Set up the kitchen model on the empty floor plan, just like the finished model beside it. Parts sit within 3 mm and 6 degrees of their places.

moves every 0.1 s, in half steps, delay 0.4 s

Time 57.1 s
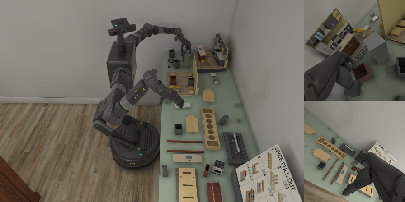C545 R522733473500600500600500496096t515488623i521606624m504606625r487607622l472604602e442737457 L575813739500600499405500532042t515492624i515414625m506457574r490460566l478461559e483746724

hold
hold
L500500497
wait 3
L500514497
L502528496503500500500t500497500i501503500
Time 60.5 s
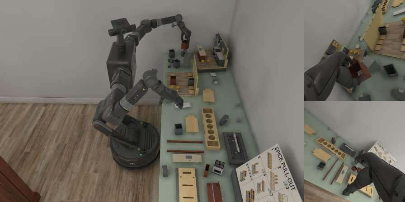C545 R521733473500600500600500496096t515488623i521606624m504606625r487607622l472604602e443737457 L570778726501600501427500568029t515484624i515424625m506455563r490459556l478459551e480736726

L469508433500570500500
L468504434500570500500
L468504434499570501500
L469508435500568503500e533498483
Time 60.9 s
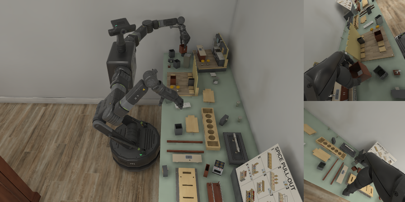C545 R522733473500600500600500496096t515488623i521606624m504606625r487607622l472604602e442737457 L564782713500600501467499594029t515484624i515424625m506455563r490457556l478458550e484737724

L471514434500568503500
L469520433500570500500
L468526434500570500500
L468526434500570500500
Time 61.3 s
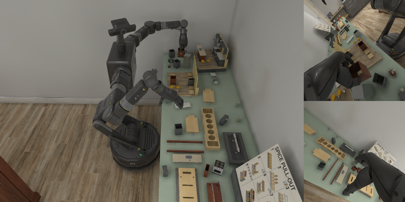C545 R522733472500600500600500496096t515488623i521606624m504606625r487607622l472604602e442737457 L557784700501600500515500599029t515484624i515424625m506455563r490457556l478458550e488738722

L469526435500568503500e530504477
L468526434500570503500
L469526435500570500500
L469528435500568500500
